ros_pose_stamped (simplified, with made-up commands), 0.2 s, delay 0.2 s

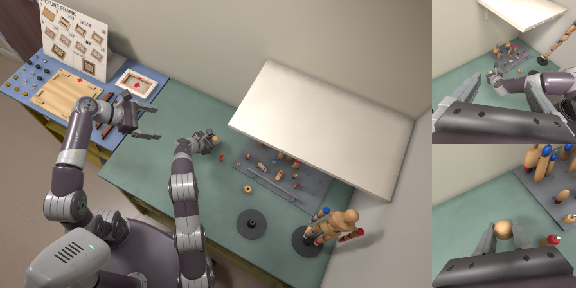R 605 33 50, 71 -28 -65, -36 -93 0, 35. L 411 158 397, 51 -63 -58, -77 -64 1, 94. Base. Camera 54 -264 1284, 39 21 -90, 48 -88 0
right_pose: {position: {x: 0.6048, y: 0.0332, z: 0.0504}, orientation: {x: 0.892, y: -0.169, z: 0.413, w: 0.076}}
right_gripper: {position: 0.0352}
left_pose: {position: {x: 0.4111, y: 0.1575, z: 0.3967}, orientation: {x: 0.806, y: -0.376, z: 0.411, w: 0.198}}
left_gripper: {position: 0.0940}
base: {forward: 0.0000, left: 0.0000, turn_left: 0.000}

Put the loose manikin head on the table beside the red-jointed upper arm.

right_pose: {position: {x: 0.6048, y: 0.0329, z: 0.0349}, orientation: {x: 0.892, y: -0.169, z: 0.413, w: 0.076}}
right_gripper: {position: 0.0253}
left_pose: {position: {x: 0.4113, y: 0.1576, z: 0.3966}, orientation: {x: 0.807, y: -0.376, z: 0.411, w: 0.198}}
